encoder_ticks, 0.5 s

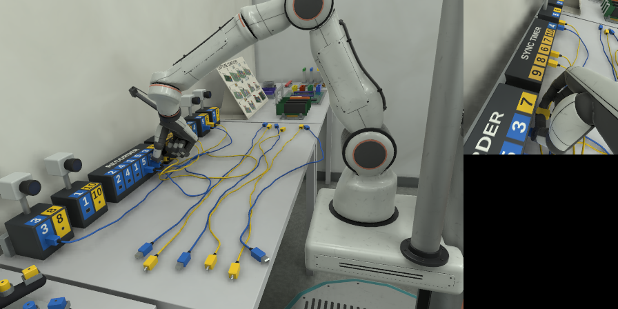R joints -5 16 104 -52 61 114, 678 -38 31, 39 18 -90, -9 -97 -24, 1, tips 23 52 154, 26 83 156, 9 64 89, -14 61 79, -31 59 72. Torso joints 344. Base. Camera 86 826 429, 35 -87 -36, -94 -34 -8
1987,2235,3227,1457,2737,3350,1,23,52,154,26,83,156,9,64,89,-14,61,79,-31,59,72,344,0,0,2048

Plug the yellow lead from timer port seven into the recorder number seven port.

1980,2217,3253,1435,2736,3358,5,24,49,154,25,85,156,9,64,90,-14,62,80,-30,59,73,344,0,0,2048
